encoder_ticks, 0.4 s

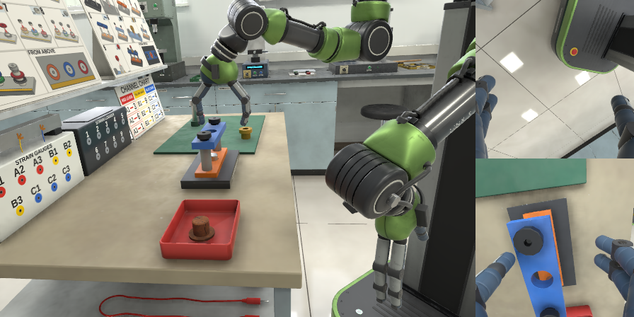R joints 10 -2 109 -22 -73 -147, 492 -336 924, 0 0 -100, -72 69 0, 91, tips 0 -55 145, 12 54 146, -12 53 147. L joints -13 28 31 16 -113 25, 418 116 741, -30 7 -95, -94 -19 28, 126, tips 0 75 145, 12 -74 147, -12 -74 147. Torso joints 716. Base. Camera 884 341 1114, -50 -79 -36, -83 55 -5
2167,2029,3290,1803,1212,375,91,0,-55,145,12,54,146,-12,53,147,1901,2362,2406,2230,757,2332,126,0,75,145,12,-74,147,-12,-74,147,716,0,0,2048

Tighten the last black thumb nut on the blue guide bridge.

2224,2045,3271,1859,1251,278,54,0,-35,145,12,34,146,-12,33,147,1901,2361,2407,2230,756,2332,126,0,75,145,12,-74,147,-12,-74,147,716,0,0,2048
